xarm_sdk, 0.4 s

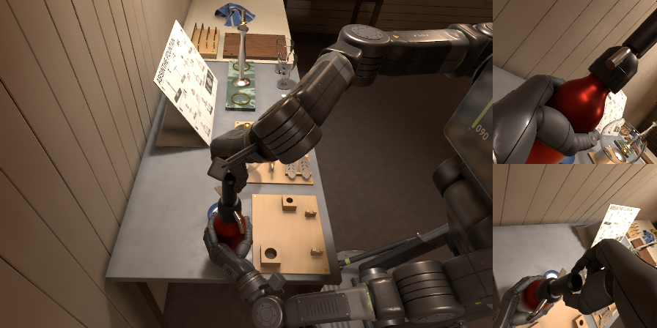R 584 20 298, 1 -1 -100, 60 -80 1, 17, tips 12 23 124, 15 67 125, 6 44 63, -10 41 56, -22 41 51. L 581 -1 114, -9 -100 -1, -97 9 -22, 53, tips 31 -11 122, 22 -85 124, 4 -75 128, -12 -78 122, -27 -89 109. Base. Camera 590 401 762, -7 -67 -74, -100 5 4
right.set_servo_cartesian([584.1, 19.8, 298.1, 179.6, -0.1, 37.1])
right.set_gripper_position(155)
right.move_thumb(12.4, 23.2, 124.5)
right.move_index(14.9, 67.1, 125.1)
right.move_middle(6.1, 44.1, 63.4)
right.move_ring(-10.0, 41.3, 56.4)
right.move_little(-22.2, 41.3, 50.9)
left.set_servo_cartesian([580.9, -1.2, 113.6, -93.1, -77.0, 177.6])
left.set_gripper_position(473)
left.move_thumb(30.6, -11.4, 122.3)
left.move_index(22.4, -85.0, 124.2)
left.move_middle(3.9, -74.7, 128.1)
left.move_ring(-12.5, -78.4, 121.8)
left.move_little(-27.1, -89.5, 109.1)
base.move(0.0, 0.0, 0.0)

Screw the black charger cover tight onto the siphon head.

right.set_servo_cartesian([584.9, 19.2, 297.3, 180.3, 0.1, 85.5])
right.set_gripper_position(188)
right.move_thumb(12.4, 21.2, 124.4)
right.move_index(14.9, 69.7, 125.1)
right.move_middle(6.1, 44.0, 63.6)
right.move_ring(-10.5, 41.7, 56.6)
right.move_little(-21.4, 41.7, 50.9)
left.set_servo_cartesian([577.9, 0.5, 99.9, -92.8, -78.3, 177.6])
left.set_gripper_position(344)
left.move_thumb(21.0, -57.8, 109.5)
left.move_index(20.8, -60.3, 121.5)
left.move_middle(4.6, -50.5, 119.6)
left.move_ring(-12.2, -73.2, 121.1)
left.move_little(-27.2, -87.8, 109.6)
base.move(0.0, 0.1, 0.0)
